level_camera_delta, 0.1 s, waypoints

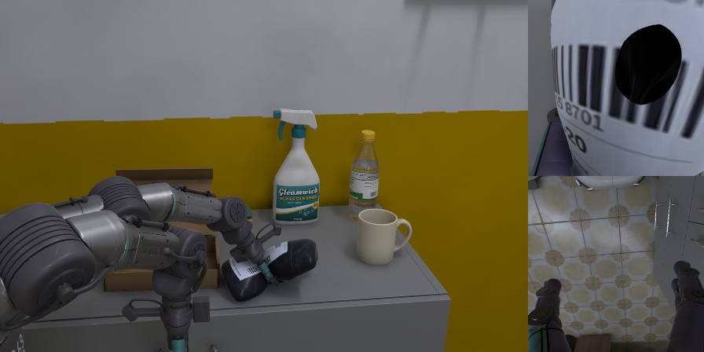R -103 575 776, 0 100 0, -16 0 99, 83, tips 0 -50 96, 8 49 97, -8 49 97. L 32 669 1182, 54 83 13, 17 5 -98, 14, tips 0 13 95, 8 -11 98, -8 -13 96. Camera 685, 1 36 93, 100 -2 0

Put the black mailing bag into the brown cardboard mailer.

R500500500 L501501500500500500493t500498500i500507498m500502500
